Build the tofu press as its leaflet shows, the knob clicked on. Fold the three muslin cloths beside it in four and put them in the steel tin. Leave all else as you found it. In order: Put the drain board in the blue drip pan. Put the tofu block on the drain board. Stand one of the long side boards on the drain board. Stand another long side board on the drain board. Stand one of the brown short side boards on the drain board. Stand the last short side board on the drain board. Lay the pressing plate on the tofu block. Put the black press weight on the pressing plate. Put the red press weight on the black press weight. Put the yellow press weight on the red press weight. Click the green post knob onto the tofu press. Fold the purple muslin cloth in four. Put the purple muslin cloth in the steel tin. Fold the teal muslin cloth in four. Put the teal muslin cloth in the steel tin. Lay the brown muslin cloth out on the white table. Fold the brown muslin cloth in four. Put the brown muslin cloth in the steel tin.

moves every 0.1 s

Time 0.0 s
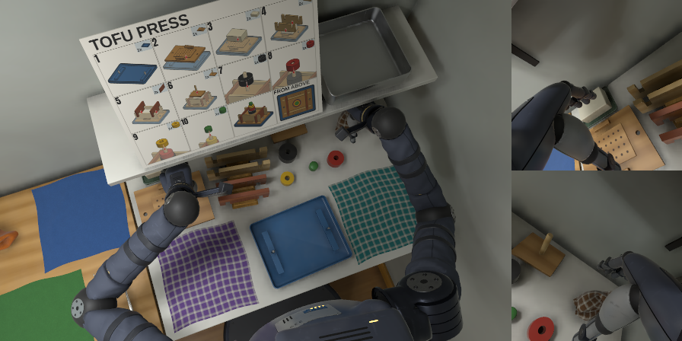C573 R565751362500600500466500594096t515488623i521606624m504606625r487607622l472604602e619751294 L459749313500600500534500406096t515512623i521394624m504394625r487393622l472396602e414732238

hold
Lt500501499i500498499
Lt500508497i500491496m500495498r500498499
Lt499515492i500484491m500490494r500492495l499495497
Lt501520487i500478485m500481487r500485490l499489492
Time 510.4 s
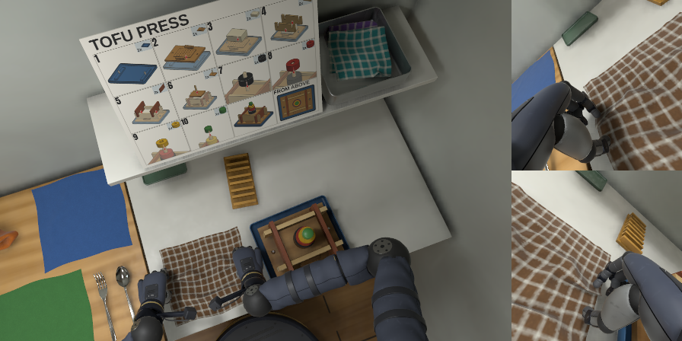C573 R494791266499600500472500596017t515524624i516569624m506543571r490540563l479539556e574717265 L441791251506600502524501403015t515475623i516432624m506456571r490460563l479461557e400729159

Rt500503500i500499500r500500498l500500499 Lt500497500i500502500m500500498r500500498l500500498
Rt499498500i499503500m500500501r500500501l500500501 Lt500503501i500497501m500500501r500500501l500500501
Rt499494501i499506501m500499503l500500504 Lt499508501i499492501m500500502r500499504
Rt499493501i499506501m500499504r500500502 Lt500509501i499491501r500500504
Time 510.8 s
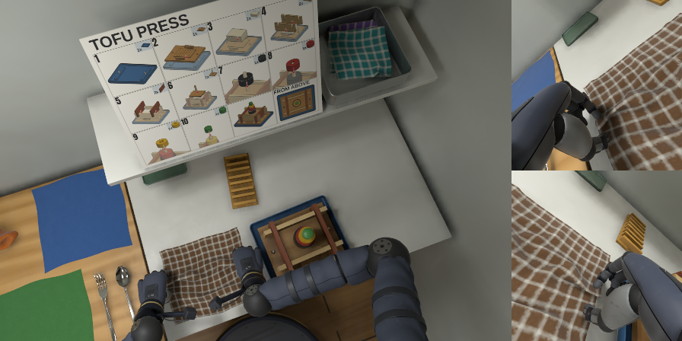C573 R494791266499600500472500596015t516526623i516569624m506543570r490540562l479539556e574717265 L441791251506600503524501403011t516472623i516434624m506457570r490460562l479461556e400729159

Rt499492501i499505501m500500502r500500502l500500503 Lt500510502i499491501m500500502l500500502
Rt499492501m500501502r500500502 Lt500509502i499493501m500500504r500500502
Rt500492501i500503500r500500502 Ll500500502
Rt500493501m500501502r500500502 Lt500507501
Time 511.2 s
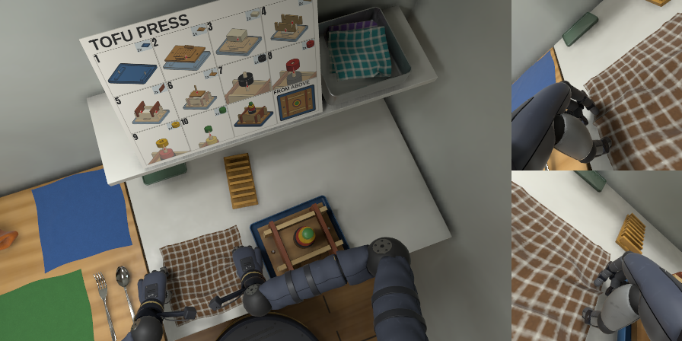C573 R494791266499600501473499596023t515521624i515574625m506543573r490540565l479539559e574717265 L441791251506600503524501403024t515479624i515424626m507457574r490460566l479461559e400728159

Rt500502500i500497500m500500501 Lt500498500i500502500
Rt501508499i501491499m500500498r500501499l500500498 Lt501493499i501508499m500500499r500500499l500500499
Rt501514498i501486498m500500497r500500497 Lt501487498i502513498m500500497r500500497l501500497
Rt501515497i501486497m500500497l501500497 Lt501485497i502514497
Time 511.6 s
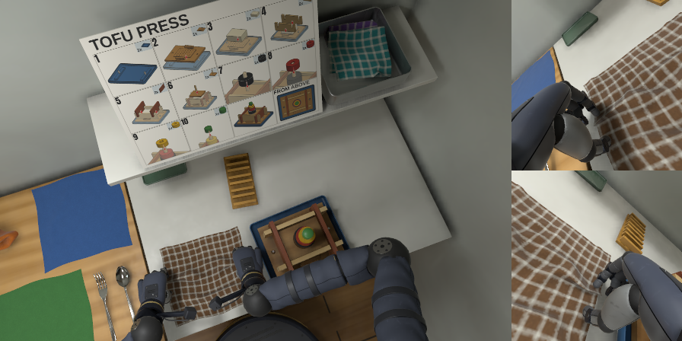C573 R494791266499600500472499596014t515526623i516567625m506543572r490540564l479539558e574717265 L441791251506600502524501403016t515475624i516430625m507456573r490460565l479461558e400729159

Rt501512497i501489497m500500497r500500497 Lt501484496i501514496m500500497r500500497l501499497
Rt500505499i500496499m500500497r500500497l501501497 Lt500491498i500507498m500500497r500500497l501500498
Rt500499501i500501501m500500497 Lt500498501i500501501m500500497l500500498
Rt499496502i499504502m500500497r500500497l500500498 Lt499504502i499496502m500500497r500500497l500500498
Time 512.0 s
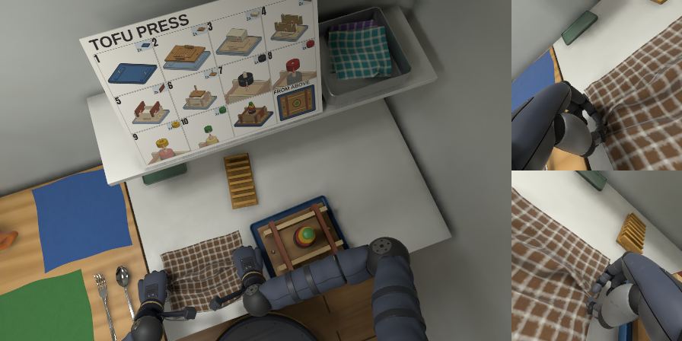C573 R494792266499600501473499596000t516536621i516559622m506543569r491540561l479540555e574717264 L441792251506600502524501403000t516461621i517442622m507456570r490460562l479460555e400729159

Ri499504502m500500497r499501498l500501498 Lt499505502i499496502m500500497r500500497l500500498
Rt499496502m500501499l500501499 Lt499505502i499496502r499499498l500499499
Rm500500501r499501501l500500501 Li499496502
Rm500500502 Lt500504502m500500501r499499501l500499501
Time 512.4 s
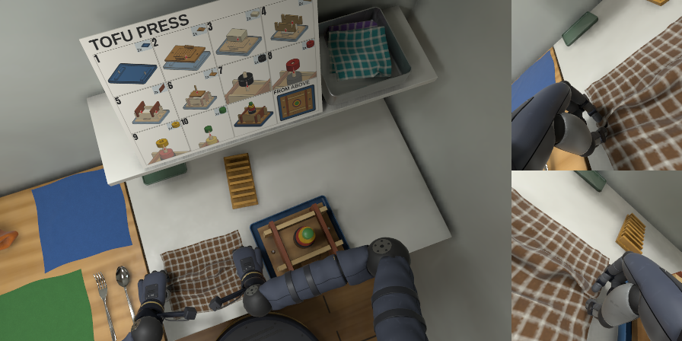C573 R494791266499600501473499596004t515534623i516562624m506544567r490541560l479540554e574717265 L441792251506600503524501403001t515464623i516439624m507456566r490459559l479460553e400729159

Rt500495501i500503501m500500502r500500503l501499502 Lt500506501i499495501m500500502r500500502l500500502
Rt500493501i500505501m500500502r500500504l501498503 Lt500508501i499494501m500502504r501502503
Rt500492501i499505501m500500502l501498503 Lt500509501m499500506r500501505l501502504
Rt500493502i499505501m500500502r500501503 Lt499509501i499495501
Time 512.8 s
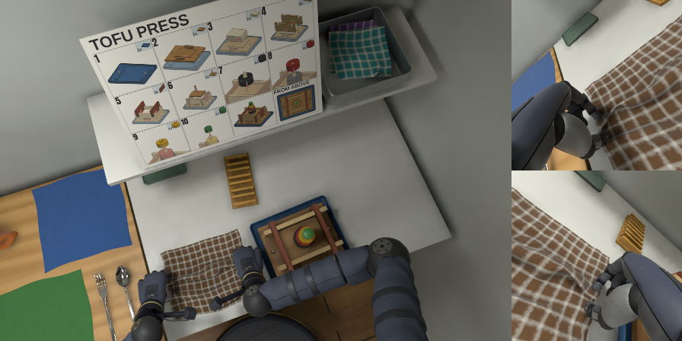C573 R494791266499600501473499596008t515530623i516564625m507544569r490541563l479538557e574717265 L441791251506600503524501403007t515469623i515436624m507458570r490461562l479460556e400729159

Rt500494502i499504501m500500502r500500502l500500502 Lt499508501i499495501m500499504r500499504l500501504
Rt500501501i500499500m500500505l500501502 Lt500500501i500500501
R501503500t501507498i501491498m500500502r500499499l500501500 Lt501491499i501507499m500500499r500499499l500499500
R501502500t501515495i502483495m500500499r500500497l500501498 L499503499t502481495i503517495m500500497r500500497l501500497
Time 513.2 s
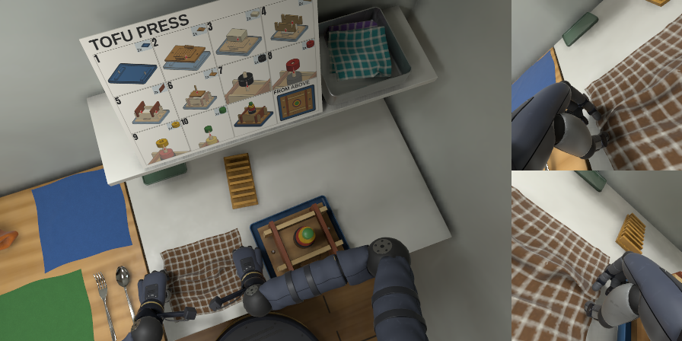C573 R494791266499600501472499596005t515533623i516562624m507543573r490540565l479539559e574717265 L441791251505600503524501403005t515468623i516438625m506457573r490460565l479461559e400729159

R501500501t503524491i504476491m500500497l501500497 L499501499t503473490i504525490l501500497e498497502
R500498501t502520492m500500497r500500497l501501497 L500499500m500500497r500500497l501500497
Rt501514495i502487495m500500497r500500497 Lt501485494i502514494m500500497r500500497l501500498
Rt501513495i501488495m500500497l500500498 Lt501486495i502513495m500500497r500500497l500500498
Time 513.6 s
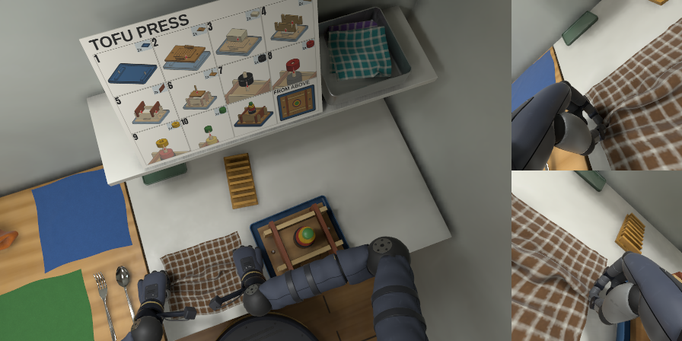C573 R494791267500600501473499596000t516544620i518551621m507543569r490540561l479540556e575717265 L441791251505600502524501403000t516459621i517445622m506457570r490460562l479461556e399728160

Rt501508498i501492498m500500497r500500497l500500498 Lt501488496i502511496m500500497r500500497l500500498
R500500500t500489504i498510504m499500506r500500505l500499504 Lt501490497i502510497m500500497r500500497l500500498
R500499500t500496503i499505503r500500506 Lt501492498i501508498m500500497l500499498
R500498500t500498503i499502502l500500505 L500498500t501493498m500500497r500499498l500499498
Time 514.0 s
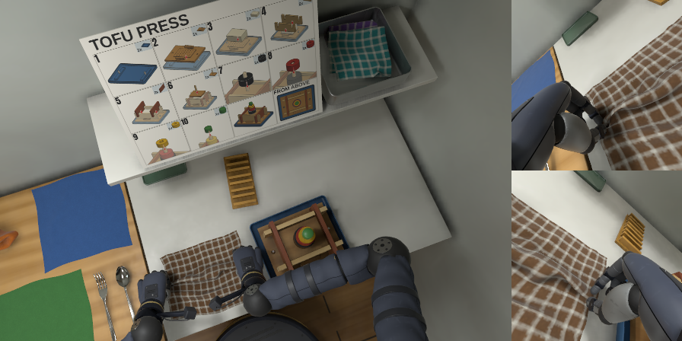C573 R494791266500600501473499596000t515538623i516558625m506543572r490540564l479539558e575717265 L441791251505600502524501403000t516459622i517445623m507457566r491460559l479460553e399728160

R500498500t500503501i500497501 L500497500t501492498
Rt500504500i500495500 Lm500499498l500499499
R500499500t500505500i501494500 Lr499499499l500499499
Rt500505500i501494499 Lm500499499
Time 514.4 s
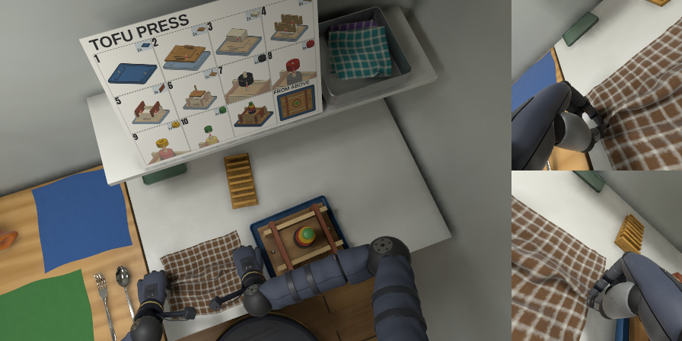C573 R494790266500600501473499596000t515541625i516554626m506543574r490540566l479539560e575717265 L441791251505600502524501403000t516459623i516445624m507456563r490459557l478459551e399728160

Rt500505500i501494499 Lm500499499r499499499l500499499
Rt500506499i501494498 Lr500499499
Rt501505498i501494498
Rt501510496i501490497m501500498r500500498l500500498 Lr500499499
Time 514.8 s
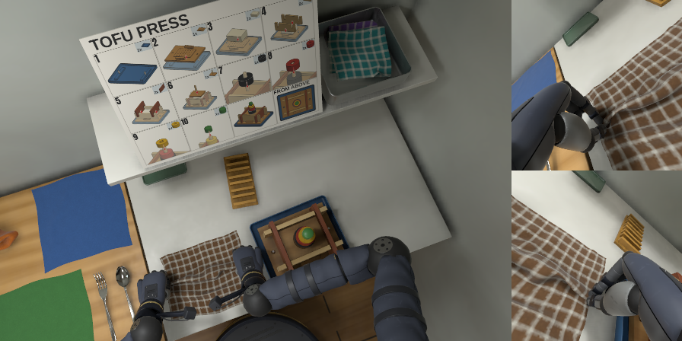C573 R494790266500600501473499596000t515540626i517551625m506543574r490540566l479539560e575717265 L441791251505600502524501403000t516459623i516445624m507455563r490458556l478458551e399728160

Rt501517495i502486495m501500497r500500497l501500497
Rt502518494i503485494r500500497
Rm500500497r500500497l501501497
Rt502517494m500500497r500500497
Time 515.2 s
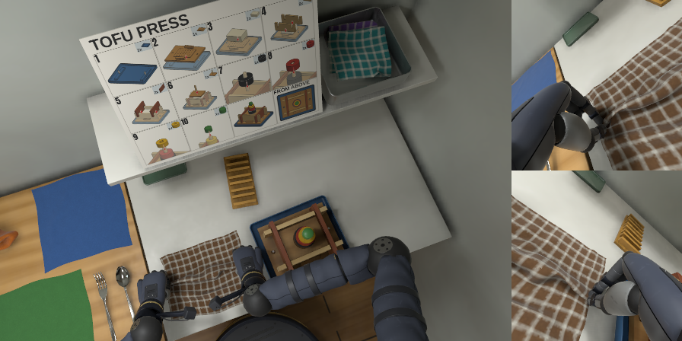C573 R494790266500600501473499596000t514542625i517551625m507544570r490540562l479540556e575717265 L441791251505600502524501403000t516459623i516445624m507455563r490457556l478458551e399728160

Rm500500497r500500497l500500498
Rm500500497r500500497l500500498
Rm500500497l500500498
Rm500500497r500501497l500501498
Rm500500497l500501498
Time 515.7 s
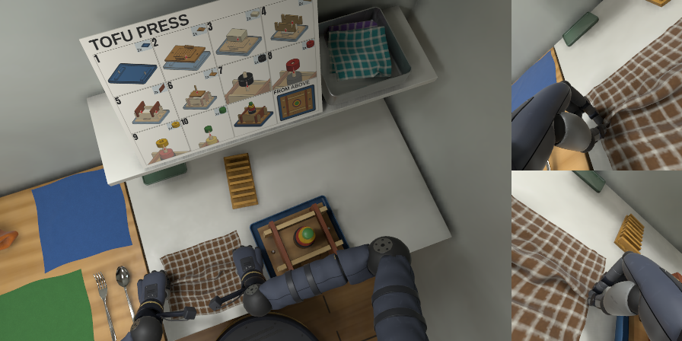C573 R494790266500600501473499596000t514542625i517551625m507544566r490541558l479540553e575717265 L441791251505600502524501403000t516459623i516445624m507455563r490457556l478458551e399728160

Rl500501498
Rm500501498r499501499
Rl500501499
Rm500501499r500501499
Rr500501499
Rr500501499
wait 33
R500497500 L500497500
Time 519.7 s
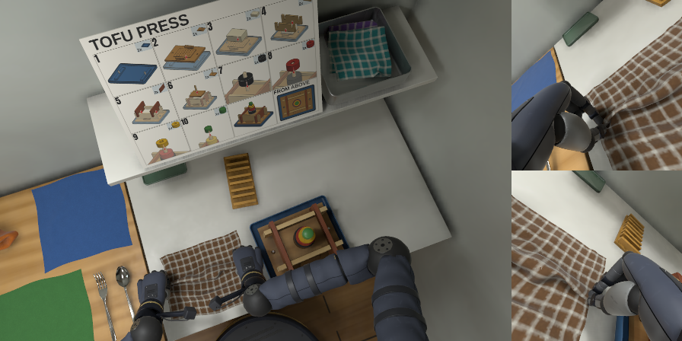C573 R494790266500600501473499596000t514542625i517551625m507545563r490543556l478542551e575717265 L441791251505600502524501403000t516459623i516445624m507455563r490457556l478458551e399728160

R500494500 L500494500
R500492501500499500500 L499491500
R499490502e499493505 L499490499500499500500
R499487502500499500500 L500488499
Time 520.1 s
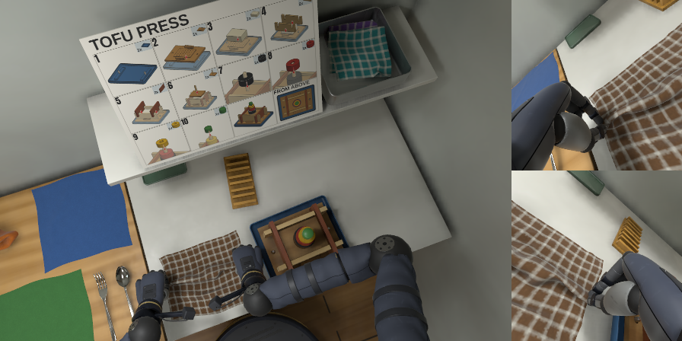C573 R494787267500600501472499596000t514542625i517551625m507545563r490543556l478542551e575715266 L441787251505600502525501403000t516459623i516445624m507455563r490457556l478458551e398727160

R499485501t502507498i501496499 L500486500499499500500
R499484502500499499500t501502499i500499500m500499503r500499503l501499503 L499483500
R499482502500498499500t501502498m500499506r500498505l501498505 L500482500500499500500
R499481502500498500500m500499507r500498506l501498505 L500481500
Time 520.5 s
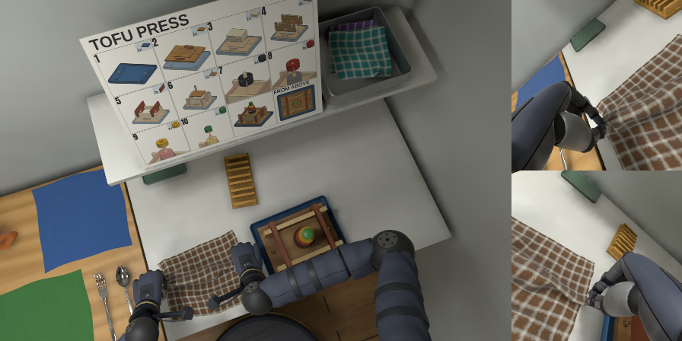C573 R493780268500600501470499595000t514540625i517552626m507544566r490542559l479541553e576712268 L441780251505600502526500403000t516459623i516445624m507455563r490457556l478458551e397725160

R499480501t501504498i501497499m500500505r500499505l500499504 L500480500500499500500
R498481502500498500500t501506498i501496499r500500502l500500501e501488506 L499480500499499500500
R498481502i501497499m500500499r500501500e500488506 L499481499499498500500
R497482504499498500500t500504499i500499500m499500500e500489505 L499482499
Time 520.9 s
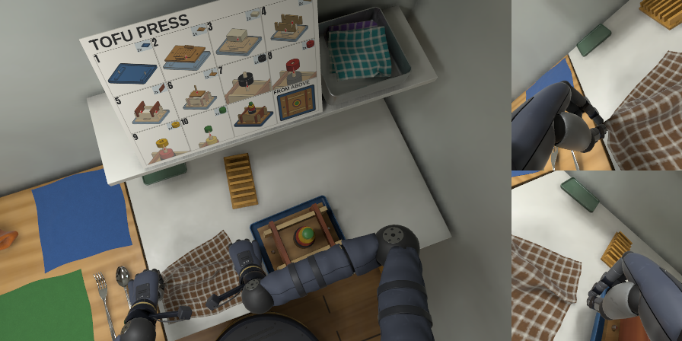C573 R492771268500600501467499595000t514540625i517551625m507544570r490541563l478540556e576707270 L440772250505600501528500404000t516459623i516445624m507455563r490457556l478458551e395723161

R496484504499497500500t501505498i501498499e500490505 L498484498500498500500
R494485506500495500500t500504499i500500499m500500501r500499501l501500501 L497485497500497500500
R491486507500494500500i500499499 L495487496500497501500
R487488509500493500500t500503499i499502500m500500501l500499501 L493488496499496501500
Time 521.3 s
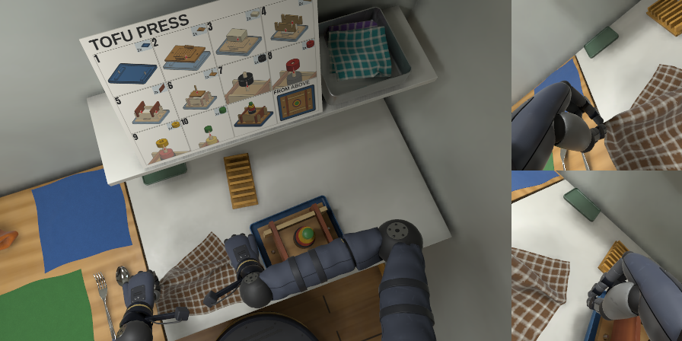C573 R490765271500600500461500592000t514539625i518550625m506544570r490541563l479540557e576703272 L439765249505600502532500405000t516459623i516445624m507455563r490457556l478458551e394721161

R484489512500492500500t501503499i500503501m500500502r500500501l500499501 L493489495499496501500
R482490513500491500500m500500503r500500502l500499502 L493490494500495501500
R481491513500490500500t501504499i501501500 L493491493500495500500e495493496
R480491513500489500500t501506498i501497499m500500499r500500499l500500499 L493491493500495500500
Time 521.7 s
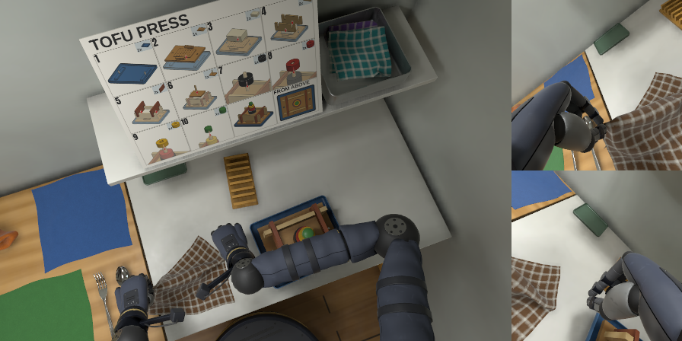C573 R483761275500600500451500587000t514540624i518552626m506544573r490540564l479539558e573699274 L436761247504600502537500407000t515459623i516445624m507455563r490457556l478458551e392719160

R479490513500489500500t501510497i501492497m500500497r500500498 L493491493499494501500
R478491513500490500500t500504499i499500500r500500497l501500497e488489505 L494492493499494501500
R478491513500490501500t500502499i499502500r500500499l500501499e487487505 L494491494499495501500
R478491512500490501500m500500501r500500501l500500501e488489504 L494491495500495501500
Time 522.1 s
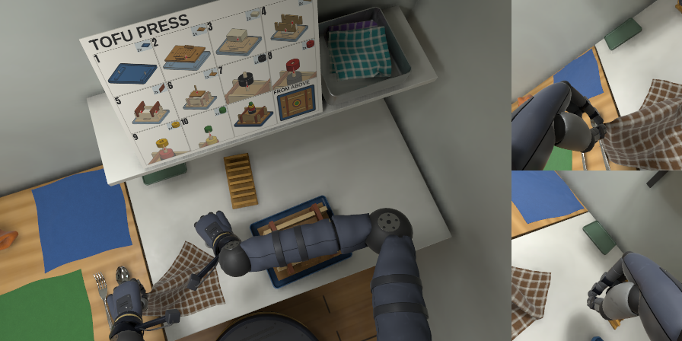C573 R473757282500600500436500577000t514540624i517551626m506544570r490540562l479539556e568694276 L433757244502600501546500411000t515459623i516445624m507455563r490457556l478458551e391717159

R478491511500490500500t501505498i501498499m500500501r500500501l500500501 L494491496500494501500
R478490510500490500500t501504499i500500499m501500500r500501500 L496491496499495501500
R478491510500490501500i500501500m500500499 L497491496499495500500
R479492510500491501500m499500500 L497492497500495500500
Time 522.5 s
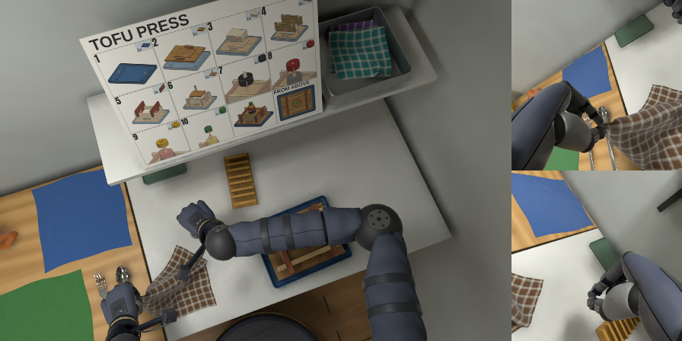C573 R463753286500600500425500567000t514539624i518550625m507544571r490541563l479539557e561691277 L431753242502600501553500415000t515459623i516445624m507455563r490457556l478458551e391717159

R480492508500491500500t501504499i500502500m500500501r500500501 L496493497500496501500
R482493507501492500500t501503499 L497493498499496501500
R484493506501493501500m500500501l500500501 L498494498499496501500
R487495505500494501500 L498494499500497500500
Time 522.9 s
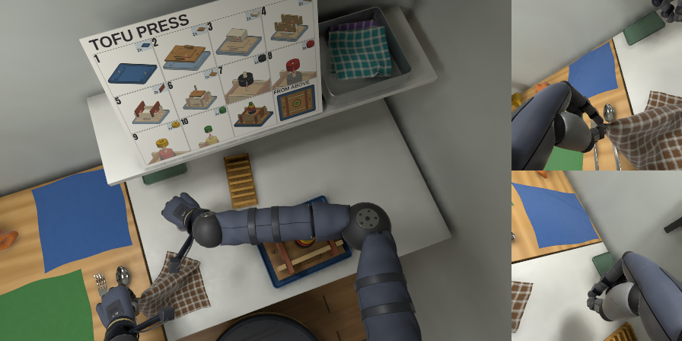C573 R455750290500600500418500557000t514539624i518550625m507544572r490541564l479539558e555689277 L429750241500600500558500419000t515459623i516445624m507455563r490457556l478458551e391717161

R488495504500495500500 L499495499500497500500
R490496503500496500500t501504499 L499496499
R491497502500497500500 L499497499500498501500
R494498502500498500500l501500499
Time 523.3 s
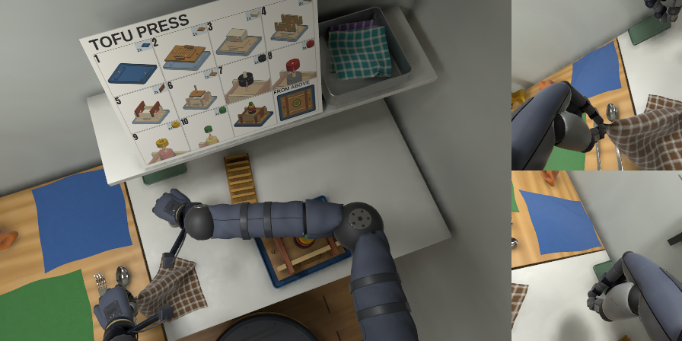C573 R451748291500600500414500552000t514539624i518550625m506544572r490541564l478539558e551688277 L429749241500600500561500421000t515459623i516445624m507455563r490457556l478458551e391716161

R496498501500498500500 L500499500
hold
R500499501
Ri500502500
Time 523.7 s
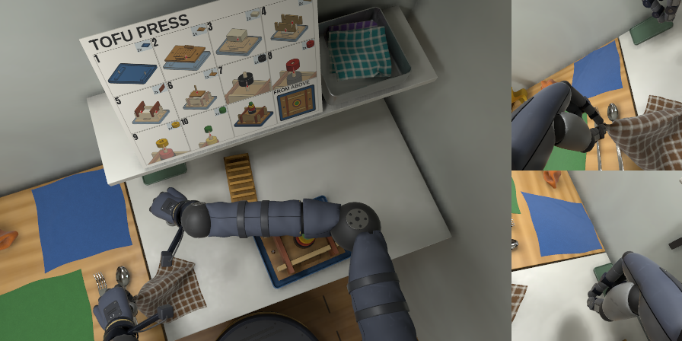C573 R449748291500600500413500550000t514539624i518550625m506544572r490541564l479539557e550687277 L429748241500600500561500421000t515459623i516445624m507455563r490457556l478458551e391717161

R500500500
hold
hold
Rt500503498
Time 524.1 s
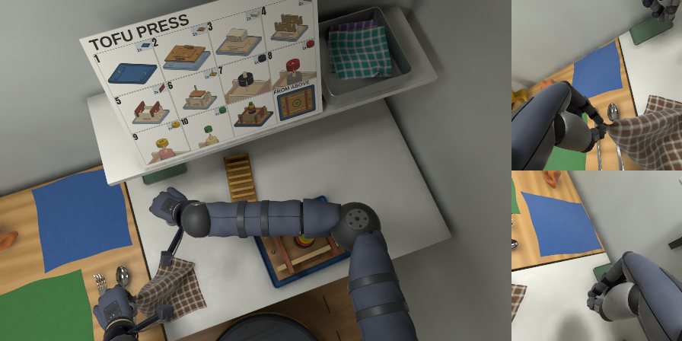C573 R449748292500600500414500550000t514539624i518550625m506544572r490541564l479539557e550687277 L429748241500600500561500421000t515459623i516445624m507455563r490457556l478458551e391717161

R500500499
hold
Rt501505499i500500499m500500499r500500499
Rt501505499m500500498r500500498l500501499
Rm500500497l500501498
Ri500501500r500500498
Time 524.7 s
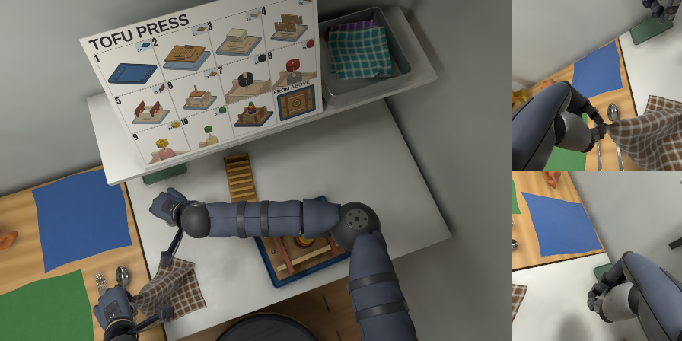C573 R449748291500600500414500550000t513539624i518549625m506544569r490541562l479540556e550687277 L429748241500600500561500421000t515459623i516445624m507455563r490457556l478458551e391717161

hold
R500500500
hold
Rt501504498i501502500
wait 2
R502504496499502501500i500502500
R504510492498505502500t501501500i500504501m500500501r500500501l500500501
R506515488497508503500t500493500i499512501m500500504r500500502l500500502
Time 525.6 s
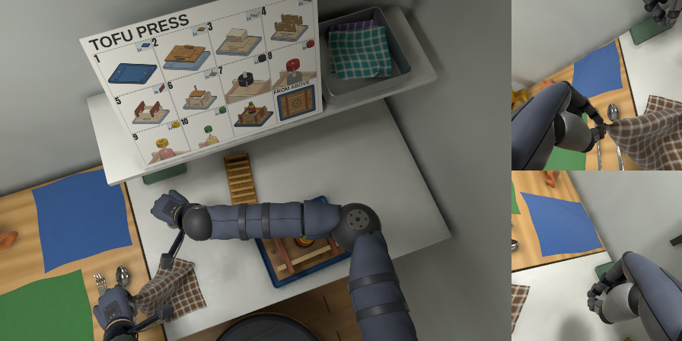C573 R450750290499600499415500553000t514539623i519549625m506544569r490541561l479540556e551689277 L428748241500600500561500421000t515459623i516445624m507455563r490457556l478458551e391717161

R507518485497510503500t500494500m500500505r499501503e507512498
R508519484496511503500t500488500i497516500r500500502l500500502
R508520484496512503500t500495501i498507500r500500502l500500502
R508520484496512503500t501491501i498509500
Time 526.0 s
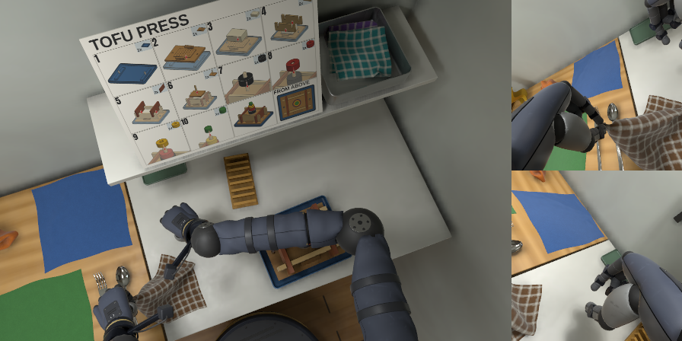C573 R453758283494600494425499566010t514529624i517565626m506544574r490541564l479540558e554696275 L429748241500600500561500421000t515459623i516445624m507455563r490457556l478458551e391717161

R508520483496511503500t501495501r500500502l500499501
R507520482496511504500t501495500i499506500r500499501
R506519482496511505500
R505519481497511505500t500499500i499502500
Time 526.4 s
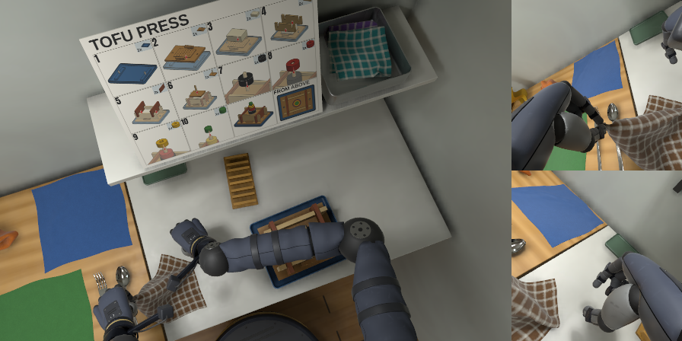C573 R456767275486598489437500578019t515523624i516571626m506544574r490540566l478539559e558705272 L429748241500600500561500421000t515459623i516445624m507455563r490457556l478458551e391717161

R504519481497511506500e504521490
R504519480496512506500
R504519481496512506500t500501500
R504519481496511505500
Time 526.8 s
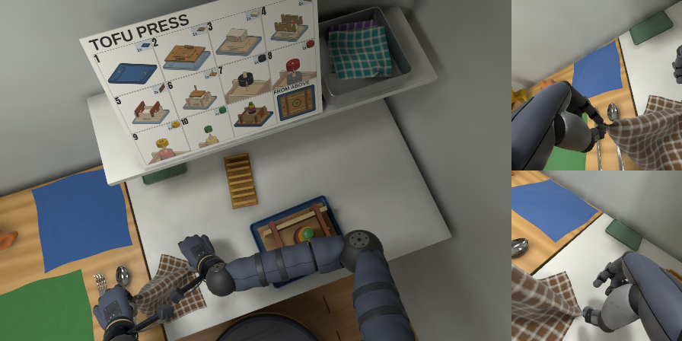C573 R457775267476596487452499588019t515523624i515572626m506544574r490540566l478539559e560715267 L429748241500600500561500421000t515459623i516445624m507455563r490457556l478458551e391717161

R503518482497510505500
R501516486498507504500
R499514491499504502500
R498512495499502501500
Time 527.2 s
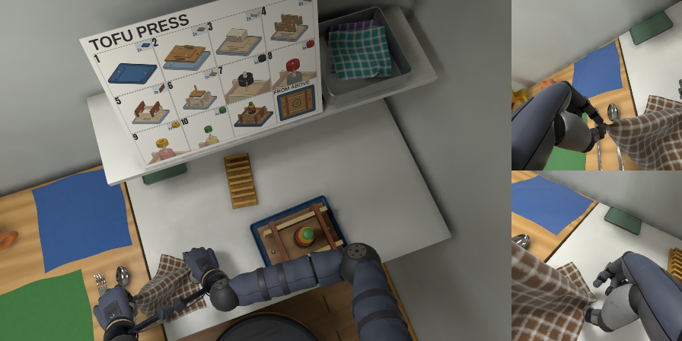C573 R457782261469594487462500592019t515524624i515572626m506544574r490540566l478539559e560723261 L429748241500600500561500421000t515459623i516445624m507455563r490457556l478458551e391717161

R497512496
R497511497e495503497
R497509497
R498505499
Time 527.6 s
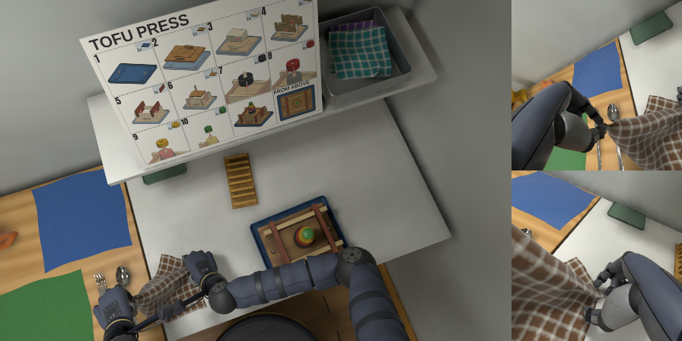C573 R456786260468594487462500593019t515524624i515572626m506544574r490540566l478539559e559725260 L429748241500600500561500421000t515459623i516445624m507455563r490457556l478458551e391717161

hold
hold
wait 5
R500503501501500500500
R500507500
